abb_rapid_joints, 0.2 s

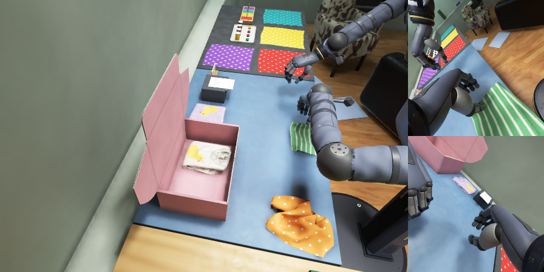R joints 27 104 -52 129 45 -20 48, 433 -375 913, 20 5 -98, 95 25 21, 20, tips 15 29 124, 21 65 125, 4 64 125, -13 64 121, -28 67 109. L joints 77 1 -95 94 78 -49 -2, 365 -201 858, 0 0 -100, 9 100 0, 36, tips 15 -21 125, 21 -72 126, 4 -72 125, -13 -72 122, -28 -74 109. Torso joints 657. Base. Camera 639 647 1588, 13 -66 -73, -98 -19 -1
T_ROB_R: MoveAbsJ [27.1,104.3,-52.1,128.9,45.5,-19.6,48.5], vmax, fine, tool0;
T_ROB_R: g_MoveTo 20.4;
T_ROB_R: Set_thumb [15.3,29.0,124.1];
T_ROB_R: Set_index [20.7,64.5,125.2];
T_ROB_R: Set_middle [4.4,64.2,125.2];
T_ROB_R: Set_ring [-12.9,64.4,121.3];
T_ROB_R: Set_little [-27.7,67.0,109.1];
T_ROB_L: MoveAbsJ [76.7,1.1,-94.8,93.9,77.5,-49.1,-1.5], vmax, fine, tool0;
T_ROB_L: g_MoveTo 36.1;
T_ROB_L: Set_thumb [14.9,-21.3,124.8];
T_ROB_L: Set_index [21.1,-72.4,125.7];
T_ROB_L: Set_middle [3.9,-72.5,125.2];
T_ROB_L: Set_ring [-13.0,-72.3,121.7];
T_ROB_L: Set_little [-28.0,-74.1,109.2];
Set_torso [657.5];
Set_base [0.0,0.0,0.0];

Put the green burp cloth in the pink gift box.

T_ROB_R: MoveAbsJ [27.1,104.3,-52.1,129.0,45.5,-19.7,48.5], vmax, fine, tool0;
T_ROB_R: g_MoveTo 20.7;
T_ROB_R: Set_thumb [15.3,29.1,124.1];
T_ROB_R: Set_index [21.2,64.5,125.2];
T_ROB_R: Set_little [-27.7,66.2,109.2];
T_ROB_L: MoveAbsJ [76.6,0.8,-94.9,93.8,77.4,-49.1,-1.5], vmax, fine, tool0;
T_ROB_L: g_MoveTo 36.4;
T_ROB_L: Set_thumb [15.0,-21.1,124.8];
T_ROB_L: Set_index [21.1,-72.5,125.7];
T_ROB_L: Set_middle [3.9,-72.6,125.1];
T_ROB_L: Set_ring [-12.9,-72.4,121.7];
T_ROB_L: Set_little [-28.0,-74.3,109.2];
Set_base [0.2,0.0,0.0];
